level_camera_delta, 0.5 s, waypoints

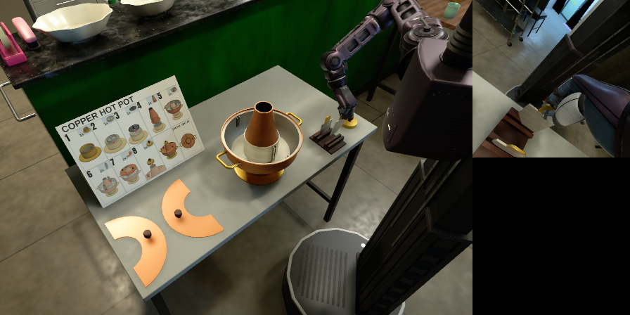R 390 777 895, 0 100 0, 62 0 -78, 0, tips 13 33 104, 19 45 106, 5 45 105, -8 34 48, -18 34 43. Base. Camera 1694, 0 75 66, 100 0 0

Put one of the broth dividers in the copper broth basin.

R498491498500502500501t501508497i499496498m500497499r499501499l500501499
